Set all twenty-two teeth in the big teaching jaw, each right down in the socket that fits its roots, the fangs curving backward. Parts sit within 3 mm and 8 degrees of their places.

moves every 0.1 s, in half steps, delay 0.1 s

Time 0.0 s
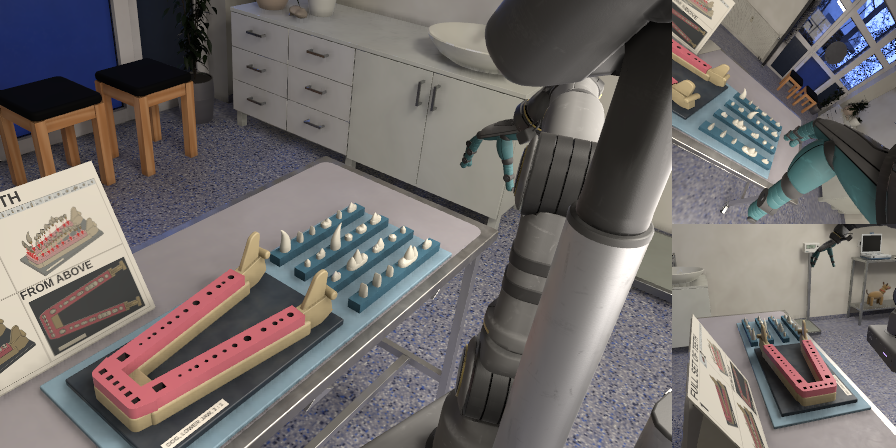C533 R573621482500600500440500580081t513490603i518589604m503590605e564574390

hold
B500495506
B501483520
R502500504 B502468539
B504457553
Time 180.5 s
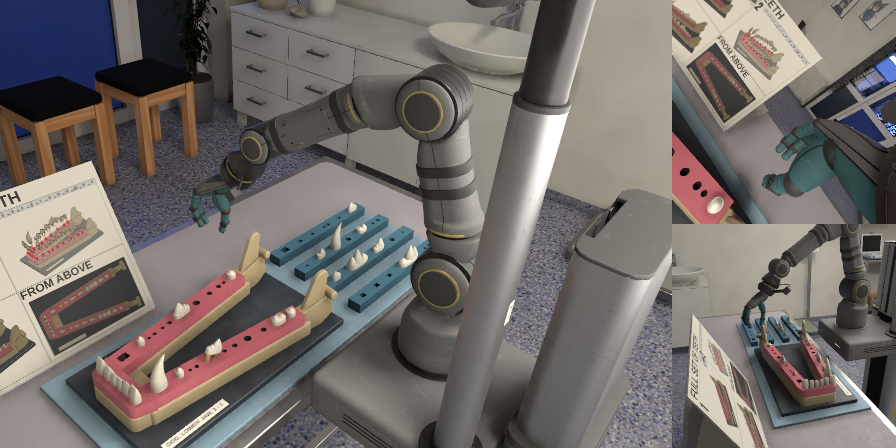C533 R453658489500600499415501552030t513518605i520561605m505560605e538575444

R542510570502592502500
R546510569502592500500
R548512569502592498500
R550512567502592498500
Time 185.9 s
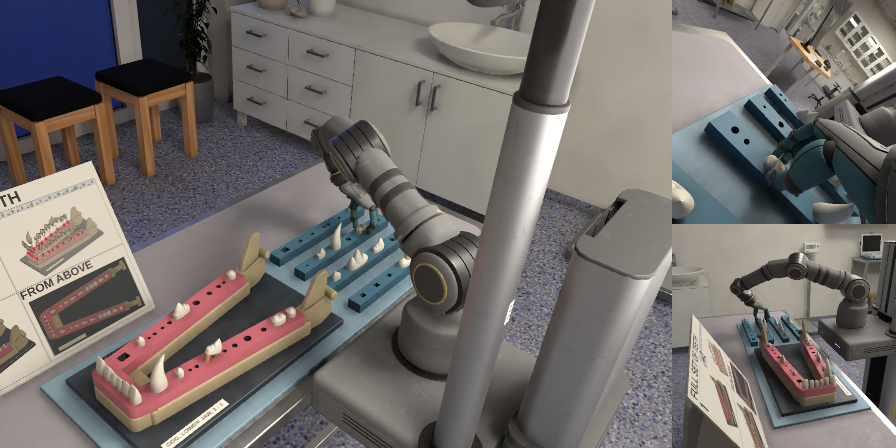C533 R527690542500600500577500436016t513523604i520551605m505553605e517615484

R498438500500498500500
R492406499500494500500i499495498
R472382497500482500500m500497499
R439372493500462500500
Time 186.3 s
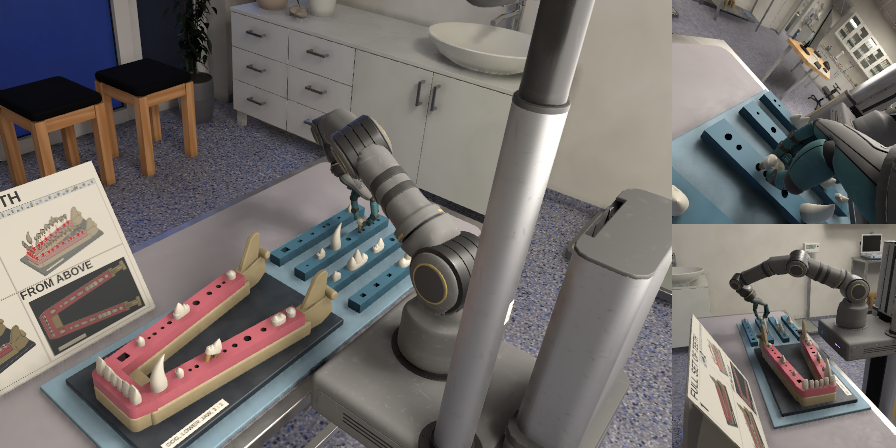C533 R527682542500600500577500437015t513524604i520551605m505552605e518611483

R408378486500440500500
R383398481500422500500
R376422476500412498500
R376444472500408498500
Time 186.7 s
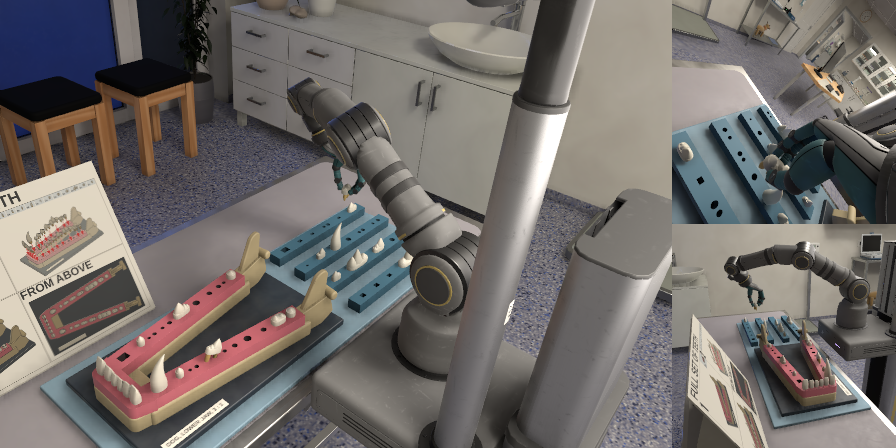C533 R514662540499600500592501461015t513524604i520551605m506551605e515603475

R379460465500406500500
R385472461500406500500
R392480456500406500500
R400486453500406500500
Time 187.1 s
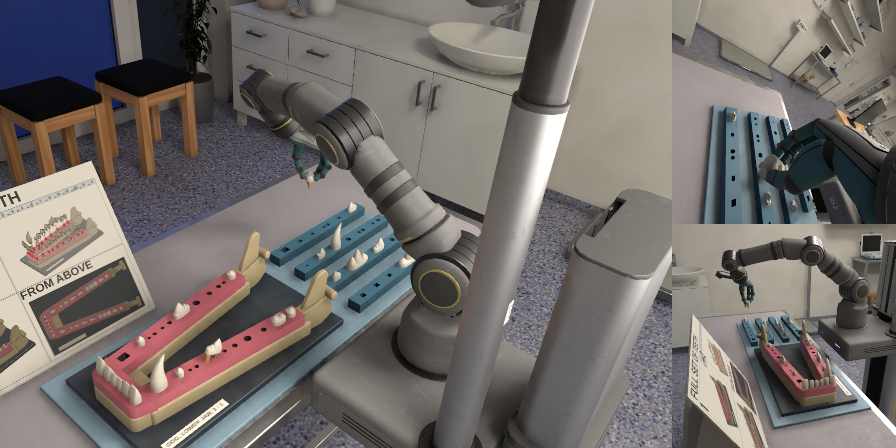C533 R494654535500600500599500514015t513524604i520550605m506551605e511597463

R408490448500406500500
R415496443500406500500
R423500438500408500500
R428504434500408502500
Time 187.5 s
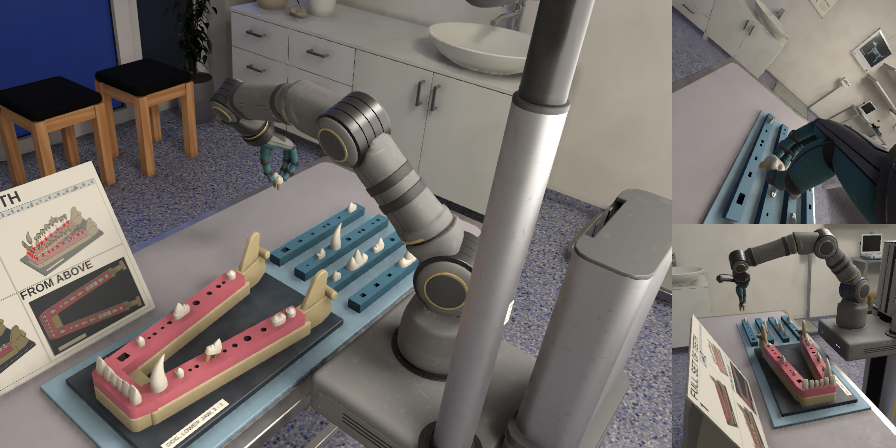C533 R478652527501600500578500563015t513524604i520550605m506551605e512590452

R436508431500408502500
R441512426500406502500
R449514421500406500500
R456518416500406500500
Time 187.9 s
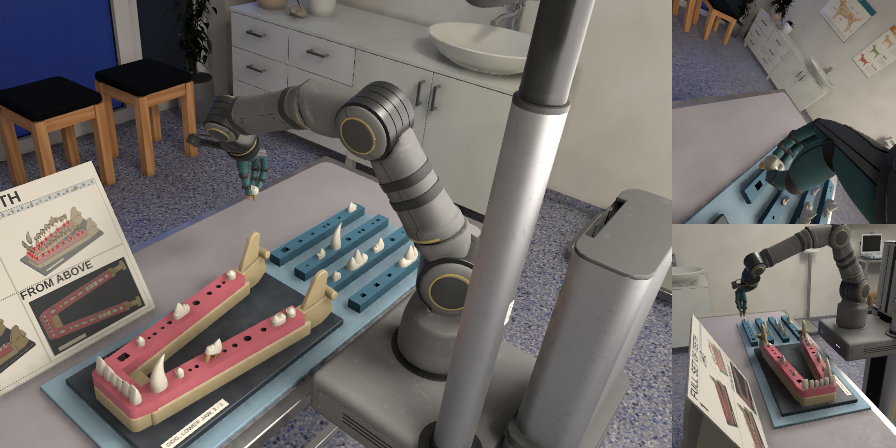C533 R467654515500600500535500594015t513524604i520550605m506551605e520583444

R462520412500406500500
R470524409500406500500
R477528402498406500500
R485534399498408500500
